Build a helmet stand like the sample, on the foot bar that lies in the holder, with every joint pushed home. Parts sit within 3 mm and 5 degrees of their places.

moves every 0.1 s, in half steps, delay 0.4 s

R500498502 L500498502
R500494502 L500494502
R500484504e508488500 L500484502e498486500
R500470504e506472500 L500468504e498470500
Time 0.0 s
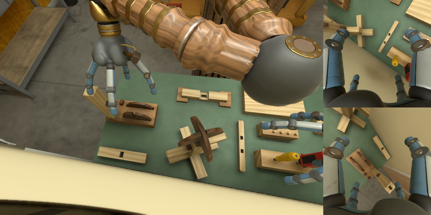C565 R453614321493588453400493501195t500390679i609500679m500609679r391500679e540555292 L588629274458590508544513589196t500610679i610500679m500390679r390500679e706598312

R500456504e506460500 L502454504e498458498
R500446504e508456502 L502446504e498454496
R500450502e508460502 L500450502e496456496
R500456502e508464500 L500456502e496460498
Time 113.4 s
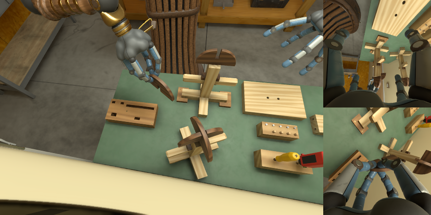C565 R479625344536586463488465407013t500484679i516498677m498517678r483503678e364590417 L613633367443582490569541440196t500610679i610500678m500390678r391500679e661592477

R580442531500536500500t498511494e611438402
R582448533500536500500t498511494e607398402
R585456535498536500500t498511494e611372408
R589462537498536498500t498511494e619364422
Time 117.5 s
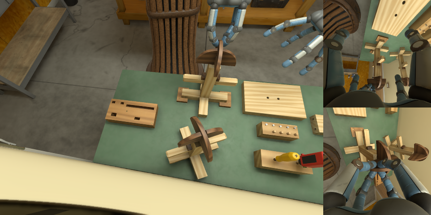C565 R542611366493586449417467455013t500484679i516498677m498517678r483503678e449543367 L613633367443582490569541440196t500610679i610500678m500390678r391500679e661592477

Rt498511494
Rt498511494
Rt498511494
Rt499506497i495504498m504493497r507496497
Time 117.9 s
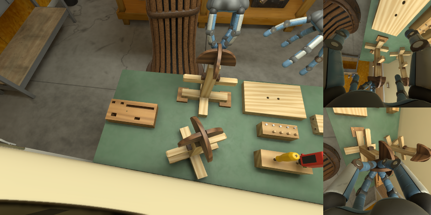C565 R542614366493586449417467455013t500484679i516498677m498517678r483503678e449546367 L613633367443582490569541440196t500610679i610500678m500390678r391500679e661592477

Rt500499500i499500500m500499500r501500500
Ri501500500m500501500r499500500
Rt500498500i502500500m501502500r498499500
Rt500498500i503501500m501502500r498499500
Rt500497500i503501500m501503500r497499500
Rt500490500i510502501m502509500r490497500
Rt500489500i511502501m503512500r488497500
Rt500492500m502509500r492497500
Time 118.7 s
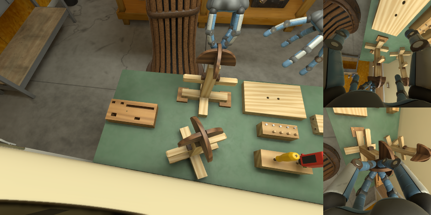C565 R542614366493586449417467455017t500482679i517497678m497518679r481504678e449546367 L613633367443582490569541440196t500610679i610500678m500390678r391500679e661592477

hold
hold
hold
hold
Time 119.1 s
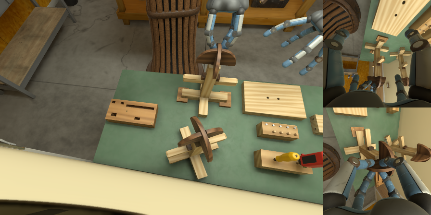C565 R542615366493586449417467455033t500473679i525499678m499525678r474502678e449546367 L613633367443582490569541440196t500610679i610500678m500390678r391500679e661592477

R498498504
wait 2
R498488508
R498472518500496500500
R492454528500492500500e496474498
R481442536500486500500e484464498
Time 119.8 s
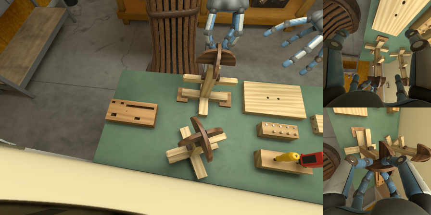C565 R542615366493586449417467455040t500470679i530500679m500530678r470500678e449546367 L613633367443582490569541440196t500610679i610500678m500390678r391500679e661592477

R458452533500478500500e450468497
R432480517500472500500e410482499
R414502505500468500500e382496506
R408506499500466500500e366496514
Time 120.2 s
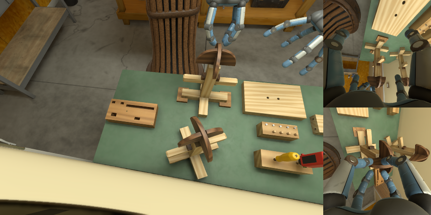C565 R542609369495586449419467452040t500470679i530500679m500530678r470500678e449543367 L613633367443582490569541440196t500610679i610500678m500390678r391500679e661592477

R408510501502466500500e358496526
R410508501502466500500e357494538
R412508501500468500500e357498548
R412508501500468500500e355494564
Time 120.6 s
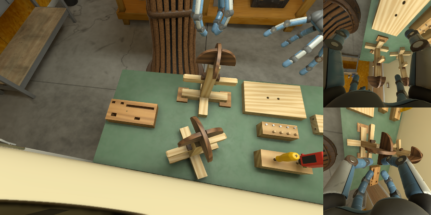C565 R530603373506585448430466437040t500470679i530500679m500530678r470500678e431538367 L613633367443582490569541440196t500610679i610500678m500390678r391500679e662592477

R414510501500468500500e359492574
R416506501502468500500
R428504499502472500500
R446508499502480500500
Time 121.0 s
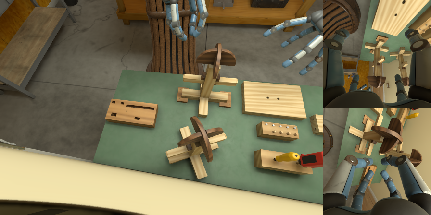C565 R511605373519585452449466421040t500470679i530500679m500530678r470500678e399537375 L613633367443582490569541440196t500610679i610500678m500390678r391500679e661591477

R468502498500488500500e459488539
R488500500e486490514
R498500500
hold
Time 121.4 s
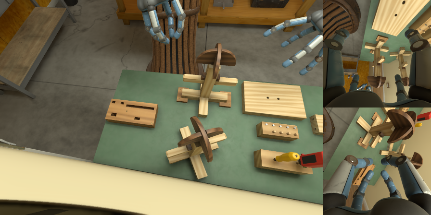C565 R494607373529586458469467411040t500470679i530500679m500530678r470500678e370535393 L613633367443582490569541440196t500610679i610500678m500390678r391500679e661592477

hold
hold
hold
hold
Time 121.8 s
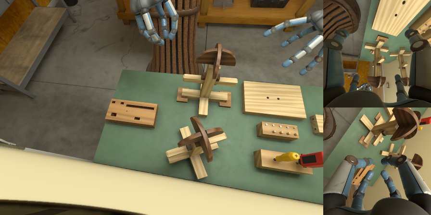C565 R490608373532586459474467409040t500470679i530500679m500530678r470500678e365534398 L613633367443582490569541440196t500610679i610500678m500390678r391500679e661592477

hold
hold
hold
hold
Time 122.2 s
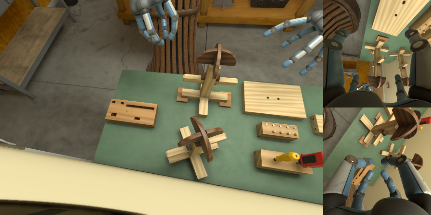C565 R490608373532586459474467409040t500470679i530500679m500530678r470500678e365534398 L613633367443582490569541440196t500610679i610500678m500390678r391500679e661592477

hold
hold
hold
hold
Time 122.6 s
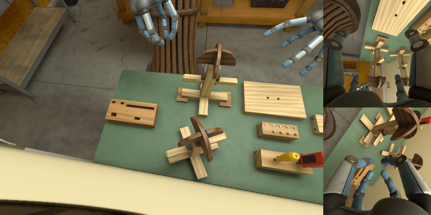C565 R490608373532586459474467409040t500470679i530500679m500530678r470500678e365534398 L613633367443582490569541440196t500610679i610500678m500390678r391500679e661592477

hold
hold
hold
hold
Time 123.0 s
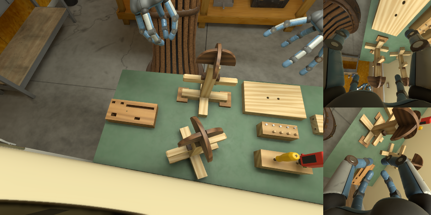C565 R490608373532586459474467410040t500470679i530500679m500530678r470500678e365534398 L613633367443582490569541440196t500610679i610500678m500390678r391500679e661592477

done
